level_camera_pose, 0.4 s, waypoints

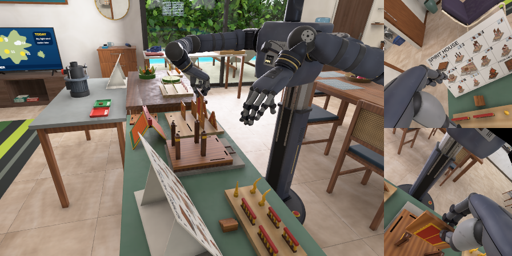R 39 313 969, 5 100 2, 97 -5 23, 1, tips 15 38 124, 24 54 125, 6 54 125, -10 43 56, -22 42 50. L 195 250 595, 0 100 0, 85 0 52, 96, tips 15 12 123, 21 -106 124, 4 -106 125, -13 -107 122, -28 -104 102. Base. Camera 632, 0 44 90, 100 -1 0
R510578492505600502597495523001t500500500i500500500m500500500r500500500l500500500 L549562399500600500585500552096t500500500i500500500m500500500r500500500l500500500 B500500500

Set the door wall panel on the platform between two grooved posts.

R511583486505600501597495523000t502519493i498491497m499490495
